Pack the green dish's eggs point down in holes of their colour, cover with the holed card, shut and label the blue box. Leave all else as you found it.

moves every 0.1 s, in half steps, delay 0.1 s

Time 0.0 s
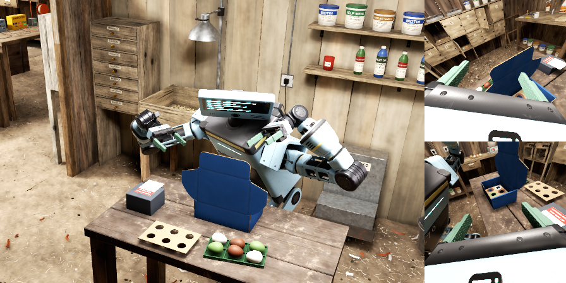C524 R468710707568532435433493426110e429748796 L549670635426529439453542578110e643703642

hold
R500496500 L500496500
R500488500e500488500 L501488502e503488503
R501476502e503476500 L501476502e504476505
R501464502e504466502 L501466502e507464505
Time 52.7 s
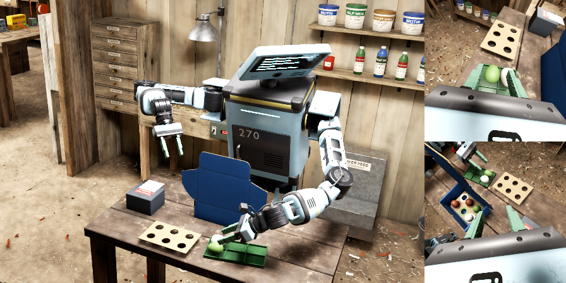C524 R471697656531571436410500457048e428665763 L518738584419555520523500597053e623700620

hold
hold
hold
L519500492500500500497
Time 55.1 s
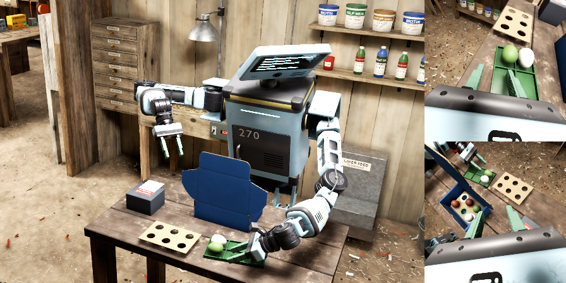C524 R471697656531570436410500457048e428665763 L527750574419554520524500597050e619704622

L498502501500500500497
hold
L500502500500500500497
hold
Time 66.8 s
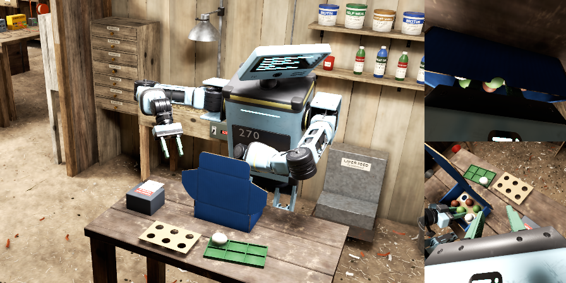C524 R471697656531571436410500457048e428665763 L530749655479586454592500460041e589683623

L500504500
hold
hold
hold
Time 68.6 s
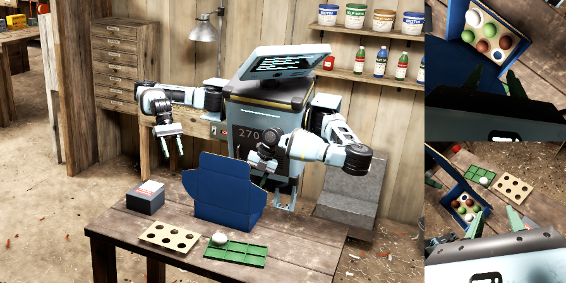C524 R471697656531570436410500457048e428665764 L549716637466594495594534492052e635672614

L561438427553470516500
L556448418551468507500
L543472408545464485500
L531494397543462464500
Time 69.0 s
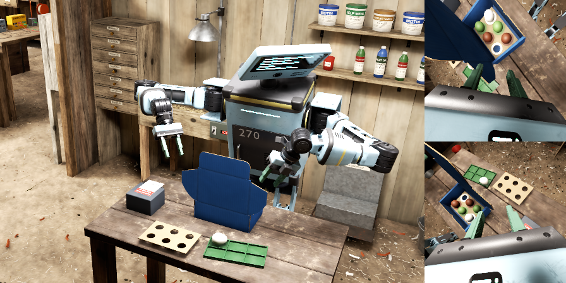C524 R471697656531570436410500457048e428665764 L562703620456588520588538528052e660672621

L518508398540462455500
L508514401536460456500
L479532429529456473500
L442550463519454494500
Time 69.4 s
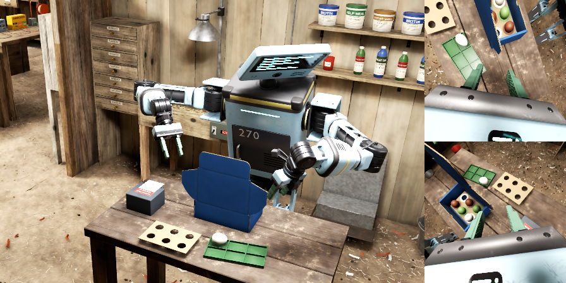C524 R471697656531571436410500457048e428665763 L565705599473589537581500559052e648670616

L413568487512450511500e471534496
L398574498508448519500
L392576503505448522500
L390580504507448523500
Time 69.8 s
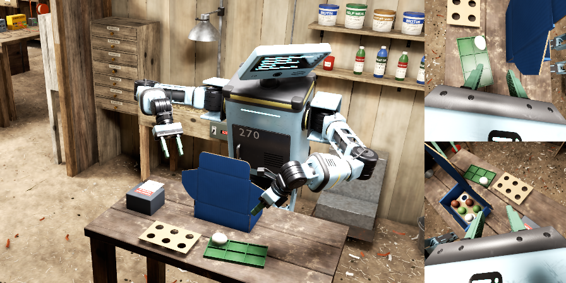C524 R471697656531571436410500457048e428665764 L547718596453582532555499584052e641677615

L390578504505446525500
L390576504505446525500
L412560504505456522500
L436544505503470516500
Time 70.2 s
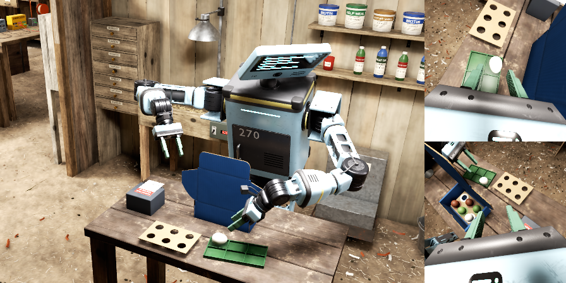C524 R471697656531571436410500457048e428665763 L525734595431571513519500598052e635689617

L464522504502484509500
hold
L497502503
hold
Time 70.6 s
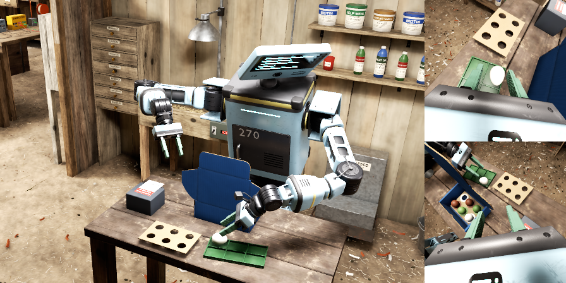C524 R471697656531570436410500457048e428665764 L519738595426567507509499600052e632693618

hold
hold
L494510508500496500500
L488520513500492500500
L485532516500490500500
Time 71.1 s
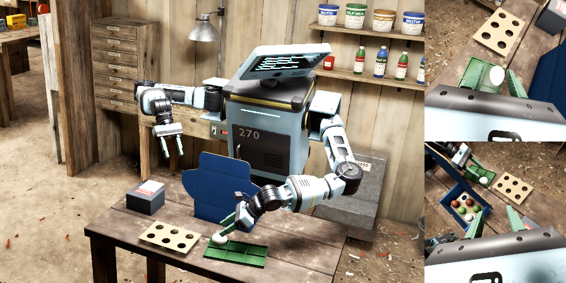C524 R471697656531570436410500457048e428665764 L518739596426567506508500600052e631694618

L485538513498490501500
L489540509e488510502
L493536504500498500500e488510502
L497524500
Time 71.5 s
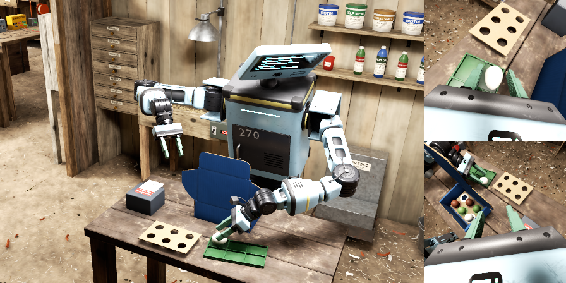C524 R471697656531571436410500457048e428665764 L515747599425566501502500600052e629696619

L498518501500500500497
L499508498
L500504500500500500497
L500502500
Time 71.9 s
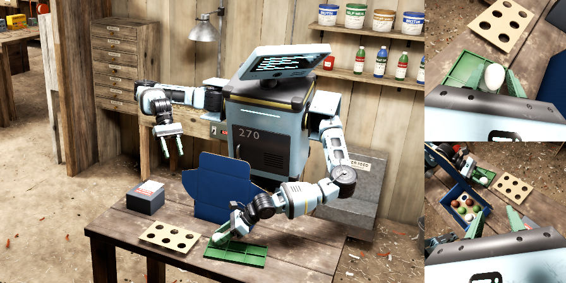C524 R471697656531570436410500457048e428665764 L515751599425567501501500600049e628698619

L500500500500500500497
hold
L500500500500500500497
L500500500
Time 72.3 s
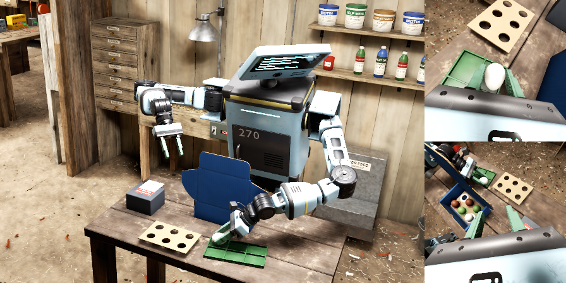C524 R471697656531570436410500457048e428665764 L515751599425566501501500600043e628698619

L500500500500500500497
R504500499502500499507 L500498500
R519496497507504496500 L500490500
R536490493516510494500 L500476500
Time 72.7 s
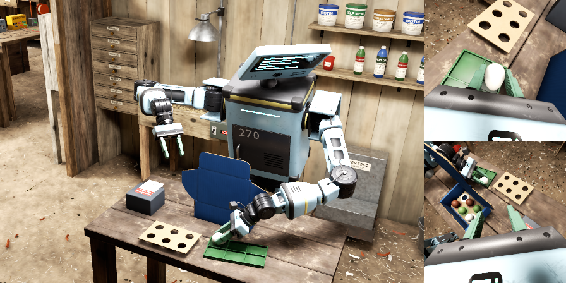C524 R472697656531571437410501457055e428665763 L515750599425567501501500600042e628698619

R566482488525516489500 L503450497
R592476482535522486500e498456389 L510424497501502502497
R604472480541526483500 L530406495501510507500
R607470480543528482500 L550398494500516513500
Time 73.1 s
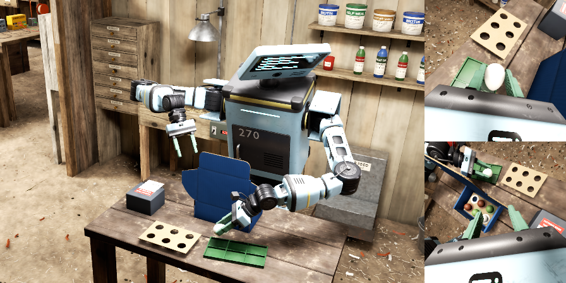C524 R487692653530580449406517471055e427660748 L516738599425566502503500600042e631694618

R611474482538528480500 L563396494500520516500
R612478481531530481500 L566392494500522518500
R614488479518534482500e543458403 L570392493500524518500
R617498477503538482500e550460413 L572392492500524518500
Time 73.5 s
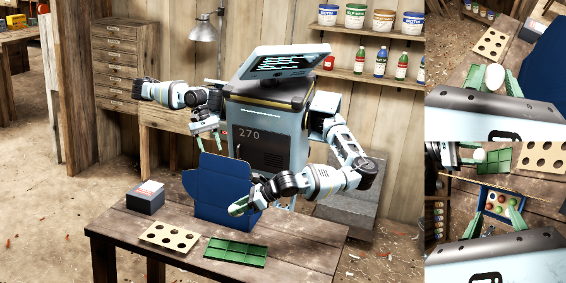C524 R511687649532587463406534498055e433650720 L530715597419556514517501598042e644688618

R614506476493540485500e555464416 L572392492501524520500
R614508476490542485500e567466412 L571396497503524521500
R611508476489542483500e581470410 L565424521508522525500
R612510478487542485500e596476406 L557456549513520531500
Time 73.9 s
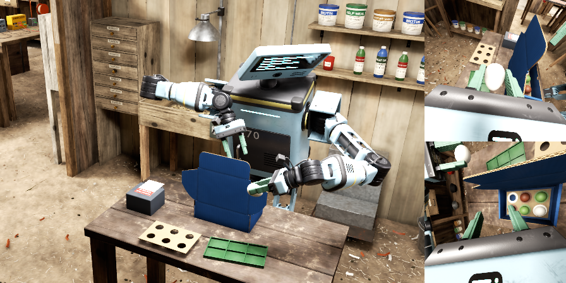C524 R536689643529582450414545523055e446642701 L545693596415544528534505594042e655685620

R610508478487542485500e611482408 L552492582522522539500
R602508478490540485500e613488420 L550518605529522546500
R581506484492530488500 L549528613533520548500
R552504490494520492500 L547528607530518545500
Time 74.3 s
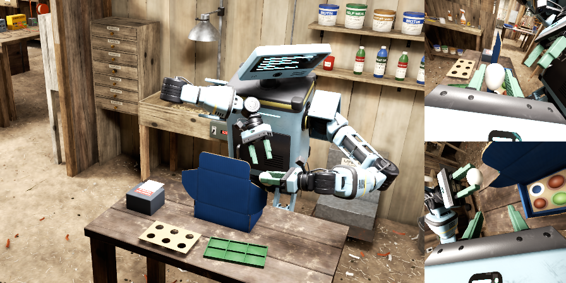C524 R558690638520575437428556542055e469638682 L556692615412511547547501588042e667694629

R525500495496510495500 L536520588523516536500
L523514561516512525500
L512508532509506513500
L503504510504502505500
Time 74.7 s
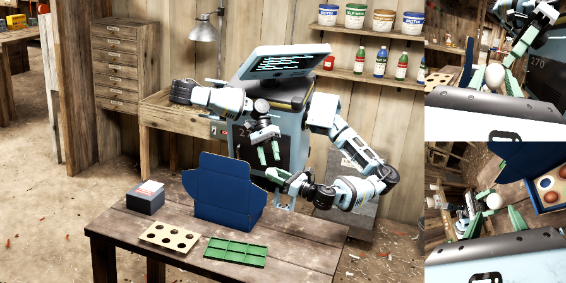C524 R563691637518573434433558545055e478638677 L564696631418484554555500583042e674706641

hold
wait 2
L500502500
hold
L499502498
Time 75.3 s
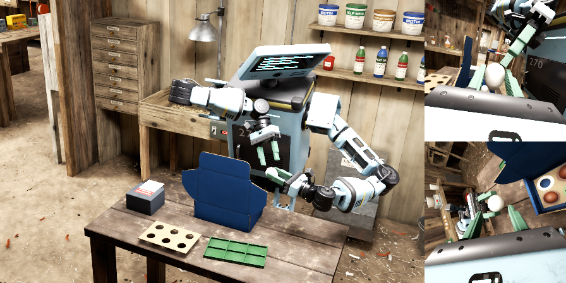C524 R563691637518573434433558545055e477638677 L564697631418483555555500583042e675707642

hold
hold
hold
R502508493
R501516486
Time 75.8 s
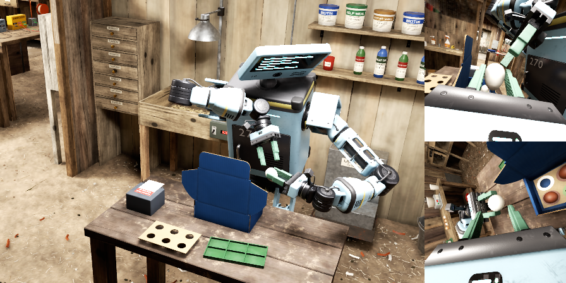C524 R563691637518573434433558545055e477638677 L564697631418483555555500583042e674707642

R503524476
R504528471 L500500500
R505528472e508516491
R505524478e509512492
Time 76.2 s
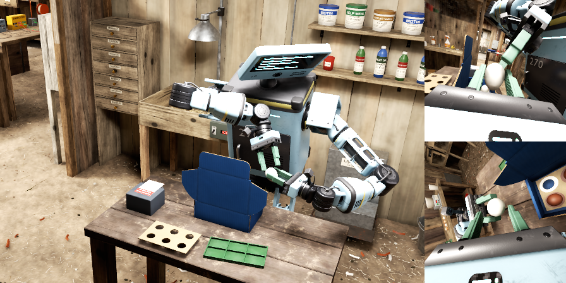C524 R564695633518573434433558546055e478642675 L564697631418483555555500583042e674707642

R505518485
R502512490500500500497
R500504494
R500502497500500500497
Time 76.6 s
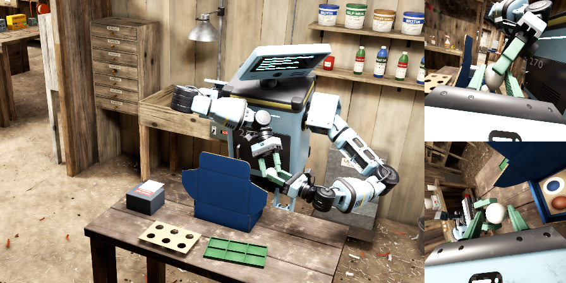C524 R564699629518573434433558545052e480644674 L564697631418483555555500583042e674707642

hold
R501500502500500500497
R501500502
R500500500500500500497
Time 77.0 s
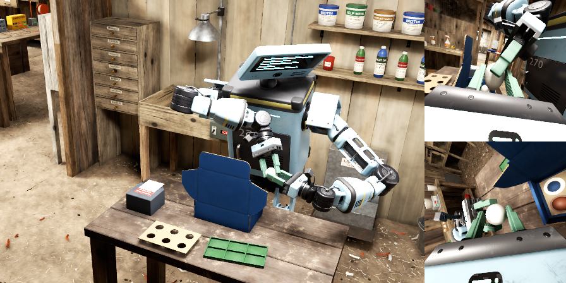C524 R564700629518573434433558546046e480644674 L564697631418483555555500583042e674707642

hold
R502500499500500500497
hold
R502498499500500500497
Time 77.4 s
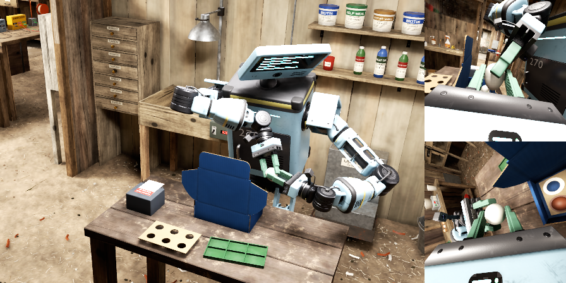C524 R564700629518573434432558546041e480644674 L564697631418483555555500583042e674707642

hold
R502498499499500498497 L497502503500502500514
hold
R500500500500500500497
R500500500
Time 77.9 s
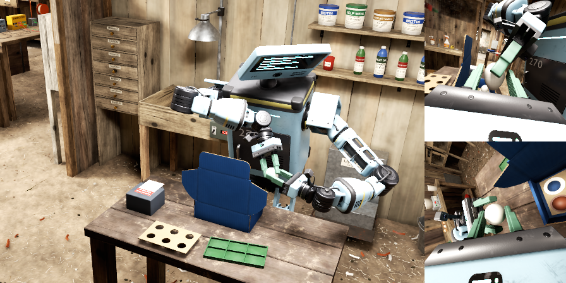C524 R565700628518573434433558546041e480644674 L563697631419482555556500583056e674707642

L503500500
R498496504 L510502494
R497492508 L520504486
R493490514501500502500 L530506477499496496500e521478503
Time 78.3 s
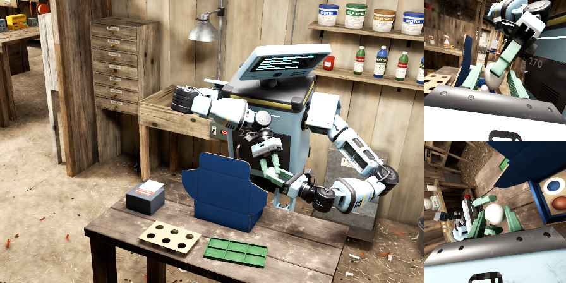C524 R564700629518573434433558546041e480644674 L564697631419482555556500583056e674707642

R486498514502498506500 L535506470499492490500
R468526512510494518500 L524504469496480474500
R450558509516490531500e495496504 L505502472493468458500
R439578505518488537500 L494500474491460450500
